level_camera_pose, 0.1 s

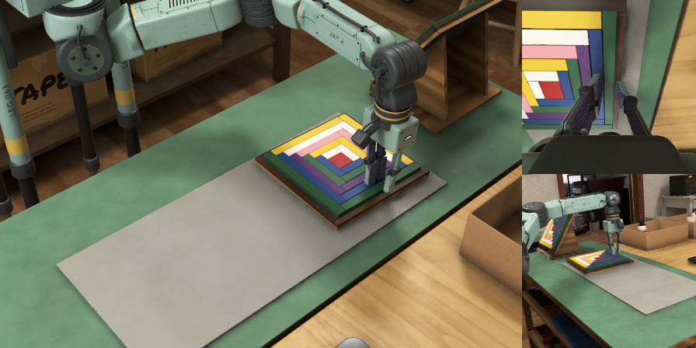R 226 919 1044, 0 100 0, 62 0 -78, 24. Base. Camera 1769, 0 66 75, 100 0 0
R557730511500600500562500422024 B500500500

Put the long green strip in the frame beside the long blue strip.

R557729511500600500562500422032
